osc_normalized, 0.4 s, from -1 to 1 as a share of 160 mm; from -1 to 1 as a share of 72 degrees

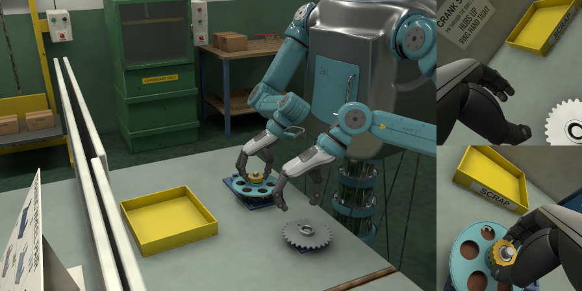R 394 23 78, 0 0 -100, 93 -36 0, 35, tips 14 22 124, 21 73 125, 4 71 124. L 424 284 143, 0 0 -100, -97 26 0, 52, tips 15 -13 124, 21 -80 126, 4 -81 125. Base. Camera 880 951 624, -34 -85 -39, -92 39 -3

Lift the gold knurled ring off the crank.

[0.001, -0.002, -0.004, 0.001, -0.005, 0.634, 0.57, 0.000, 0.000, 0.000, -0.004, -0.005, -0.006, 0.000, 0.000, 0.000, 0.000, 0.000, 0.000, 0.000, 0.000, 0.000, -0.10, 0.000, 0.000, 0.000, 0.000, 0.000, 0.000, 0.000, 0.000, 0.000, 0.000, 0.000, 0.000]
